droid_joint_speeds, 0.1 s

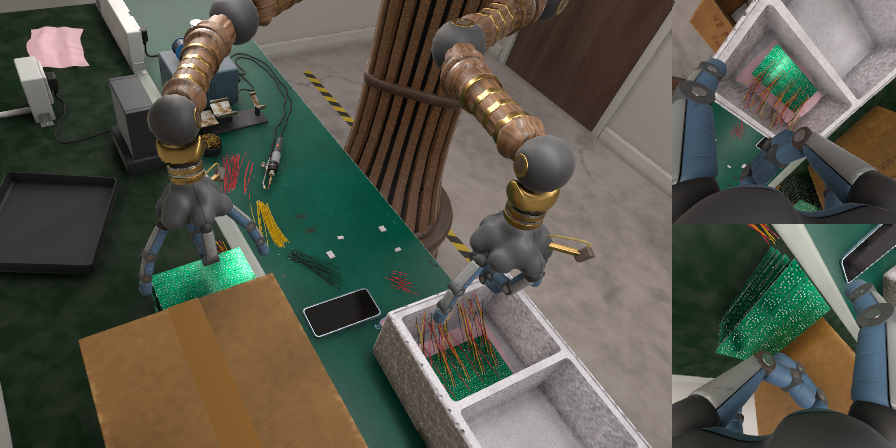R joints 31 81 -73 48 83 -75 -31, 979 -295 168, 29 28 -91, 66 63 41, 0, tips 0 34 116, 113 0 178, 0 -6 142, -113 0 178. L joints -30 90 80 56 -87 -89 -166, 915 218 244, 12 10 -99, 76 63 16, 0, tips 0 -34 116, 109 0 180, 0 5 142, -110 0 179. Torso joints 235. Camera 1501 -29 962, -67 -6 -74, -25 96 14

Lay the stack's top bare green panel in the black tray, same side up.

[-0.01, -0.11, 0.00, -0.07, -0.06, 0.09, -0.09, 1.00, 0.000, 0.000, 0.000, 0.000, 0.000, 0.000, 0.000, 0.000, 0.000, 0.000, 0.000, 0.000, 0.00, 0.00, 0.00, 0.00, 0.00, 0.00, 0.00, 1.00, 0.000, 0.000, 0.000, 0.000, 0.000, 0.000, 0.000, 0.000, 0.000, 0.000, 0.000, 0.000, 0.000]
